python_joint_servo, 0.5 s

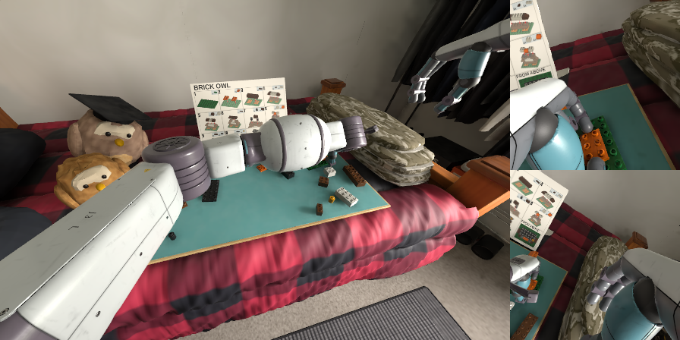R joints 54 103 -2 111 95 -66 23, 634 -535 315, 0 0 -100, 100 0 0, 45, tips 22 25 153, 34 90 155, 10 91 154. L joints 115 -9 -89 76 35 -83 107, 778 -385 34, 13 -27 -95, -97 -24 -7, 25, tips 24 -28 133, 25 -89 136, 9 -56 78. Torso joints 270. Camera 262 -13 480, 73 -12 -68, -16 -99 0
right.servo_j([0.951, 1.804, -0.033, 1.945, 1.650, -1.144, 0.393])
right.gripper.move(0.045)
right.move_thumb(0.022, 0.025, 0.153)
right.move_index(0.034, 0.090, 0.155)
right.move_middle(0.010, 0.091, 0.154)
left.servo_j([2.001, -0.154, -1.545, 1.331, 0.603, -1.445, 1.865])
left.gripper.move(0.025)
left.move_thumb(0.024, -0.028, 0.133)
left.move_index(0.025, -0.089, 0.136)
left.move_middle(0.009, -0.056, 0.078)
torso.move(0.270)

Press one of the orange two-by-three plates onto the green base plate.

right.servo_j([0.949, 1.804, -0.032, 1.945, 1.650, -1.144, 0.393])
left.servo_j([2.001, -0.155, -1.544, 1.330, 0.601, -1.446, 1.862])
left.move_thumb(0.024, -0.027, 0.133)
left.move_index(0.025, -0.090, 0.136)
